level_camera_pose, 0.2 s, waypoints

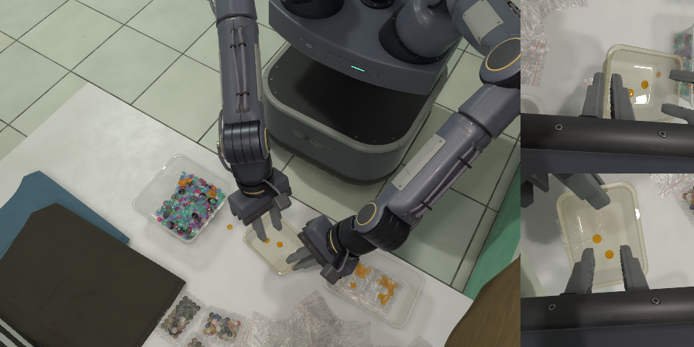R 9 846 374, 18 94 -29, -78 -5 -63, 28. L 60 878 318, -60 80 1, -63 -48 62, 7. Camera 968, -1 86 51, 100 1 0
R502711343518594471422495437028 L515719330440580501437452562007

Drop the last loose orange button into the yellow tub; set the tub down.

R492709348516596478429496430028 L515719330440580500437453562005
